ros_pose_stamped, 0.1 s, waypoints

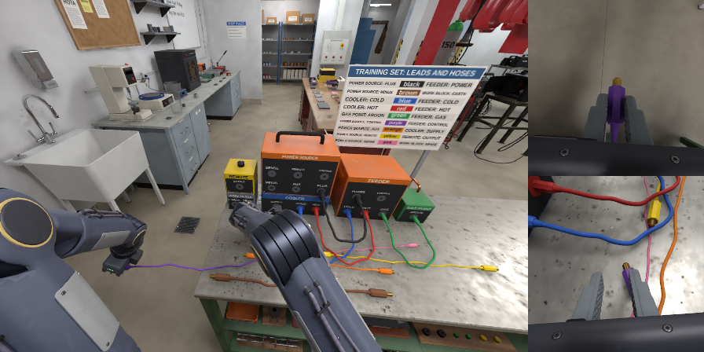R 523 -29 66, 23 -67 -71, -95 -32 0, 28. L 344 495 84, 0 45 -89, 100 -1 0, 17. Base. Camera 60 11 690, 80 8 -59, 10 -100 0
right_pose: {position: {x: 0.5230, y: -0.0289, z: 0.0662}, orientation: {x: 0.751, y: -0.538, z: 0.312, w: 0.223}}
right_gripper: {position: 0.0275}
left_pose: {position: {x: 0.3441, y: 0.4950, z: 0.0845}, orientation: {x: -0.691, y: -0.684, z: -0.166, w: 0.165}}
left_gripper: {position: 0.0173}
base: {forward: 0.0000, left: 0.0000, turn_left: 0.000}

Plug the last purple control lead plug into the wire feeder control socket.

right_pose: {position: {x: 0.5091, y: -0.0412, z: 0.0479}, orientation: {x: 0.800, y: -0.461, z: 0.332, w: 0.193}}
left_pose: {position: {x: 0.3449, y: 0.4946, z: 0.0844}, orientation: {x: -0.692, y: -0.682, z: -0.168, w: 0.164}}
left_gripper: {position: 0.0000}
base: {forward: 0.0000, left: 0.0008, turn_left: 0.000}
